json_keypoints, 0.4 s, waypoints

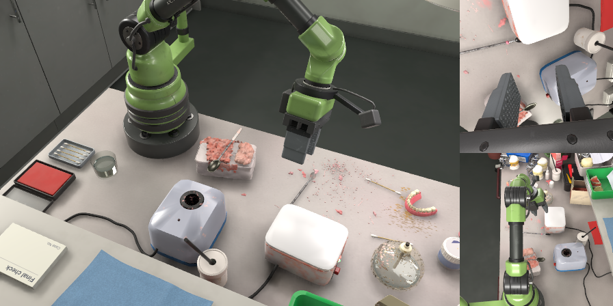R 361 -106 962, -3 -39 -92, -8 -91 39, 42. Camera 476 -621 1481, -30 63 -71, 91 41 -2
{"arm": {"points": [364.4, -58.5, 1072.4, 363.1, -77.4, 949.9, 357.9, -134.1, 974.4]}}

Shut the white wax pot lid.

{"arm": {"points": [362.5, -59.9, 1077.7, 360.5, -76.0, 954.8, 355.3, -133.2, 978.0]}}
